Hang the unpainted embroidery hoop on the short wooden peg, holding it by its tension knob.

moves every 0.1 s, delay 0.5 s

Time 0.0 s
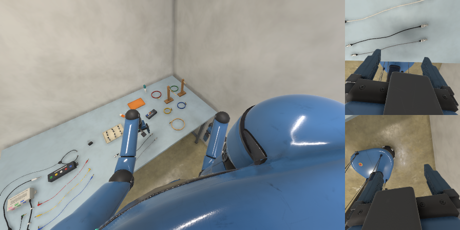C553 R569688339500600500590500544094e542653268 L445688345500600500590500544094e445640266

hold
B500498503
B500492511
B500483522
B501475532
B501467541
B501461550
B502456557
B503452562
B503450566
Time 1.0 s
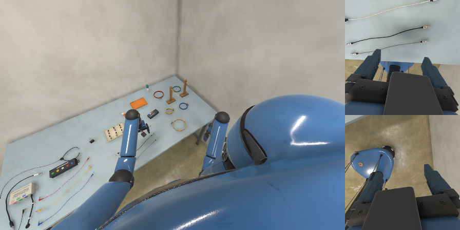C553 R569687339501600500590499544094e543653267 L446688345500600500590500544094e446641266

B503449568
B503448568
B503448567
B502451564
B502456558
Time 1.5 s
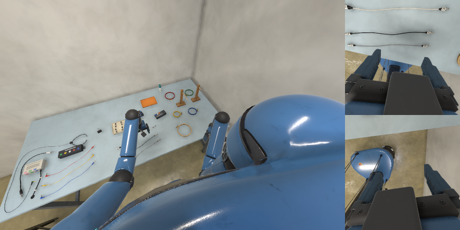C553 R569688339500600500590500544094e541653266 L445688345500600500590500544094e444641266

B502461551
B501467544
B501474534
B500482524
B500490513
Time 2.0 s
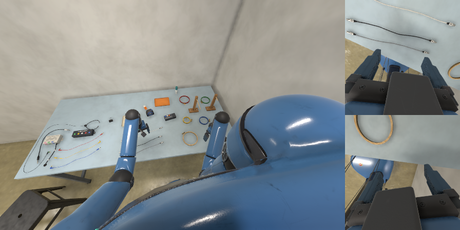C553 R568688339500600500590500544094e540653266 L445688345500600500590500544094e443640266

hold
hold
hold
hold
hold
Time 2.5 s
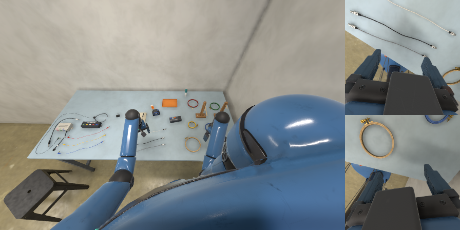C554 R568688339500600500590500544094e542653267 L445688344500600500590500544094e444640265

hold
R495502503500500500461
R486504506500499500500
R475508512500498500500
R467512517500498500500
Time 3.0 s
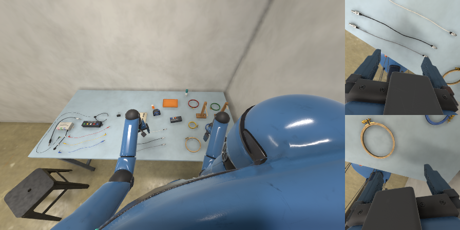C553 R569688339500600500590500544094e543653268 L445688345500600500590500544094e446641266

R462516519500498500500
R461518520500497501500
R462521519500497501500
R464524518501497501500
R467529516501497501500
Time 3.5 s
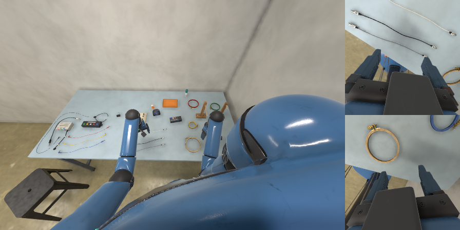C553 R561691343500600500589500546063e542653268 L445688345500600500590500544094e445640266

R471533514
R478535511501498500500
R486535507500497500500
R493527504
R497517501501499501500
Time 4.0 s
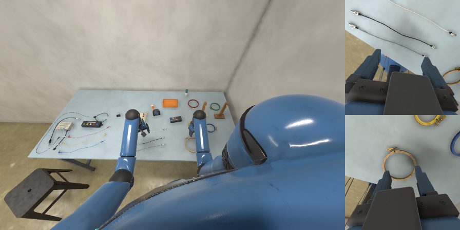C553 R540703354500600500586500551055e542653274 L445688345500600500590500544094e445640265

R499507500
hold
hold
hold
R500508500
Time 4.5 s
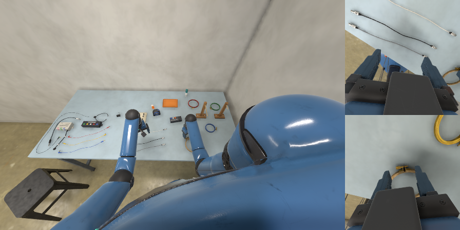C553 R532720358500600499584500554055e541652279 L445688345500600500590500544094e445640265

R499516499
R499518499
R499516500
R500511500
R500506500
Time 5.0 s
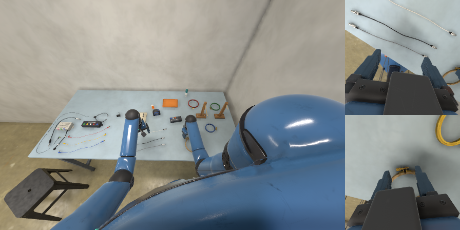C553 R532721358500600500584500554055e541652279 L445688345500600500590500544094e445640266

hold
hold
R500500500
hold
R500500500500500500460
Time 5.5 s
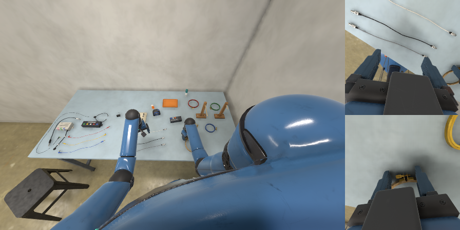C553 R531730358500600500584500554055e540652281 L445688345500600500590500544094e445640266

R500499500500500500460
R500499500500500500460
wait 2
R500500500500500500460
R500500500500500500467
hold
R500499500
